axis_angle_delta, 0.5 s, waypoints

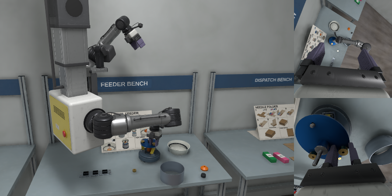R 523 -64 139, 0 0 -100, 42 -91 0, 31. L 470 45 803, 50 -32 -80, -27 -94 20, 94. Base. Camera -470 -1156 922, 62 73 -29, 77 -64 2

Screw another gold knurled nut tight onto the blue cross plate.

right position: 0.0 -0.1 0.0; rotation: -0.01 0.00 1.00 22.9; gripper: 0.0
left position: 0.0 0.0 0.0
base: 0.0 0.0 0.0
